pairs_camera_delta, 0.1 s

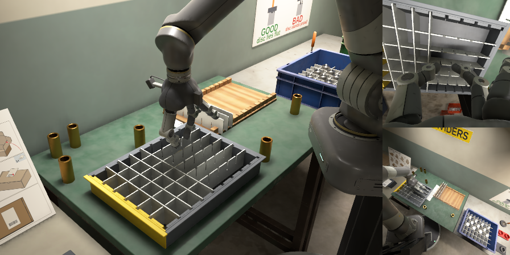R -27 23 992, 1 82 57, 58 -47 66, 25, tips 0 -25 176, 30 125 157, 0 23 179, -30 124 157. Base. Camera 1501, 2 -86 -51

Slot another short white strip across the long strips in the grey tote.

position x=+5 y=-8 z=+13 rotation rx=+0.2 ry=-7.6 rz=-4.5 grip=+1 thumb thumb_x=+0 thumb_y=-1 thumb_z=+0 index index_x=+0 index_y=+0 index_z=+0 middle middle_x=+0 middle_y=+0 middle_z=+0 ring ring_x=+0 ring_y=+0 ring_z=+0 | base forward=+0 left=+0 turn_left=+0.0
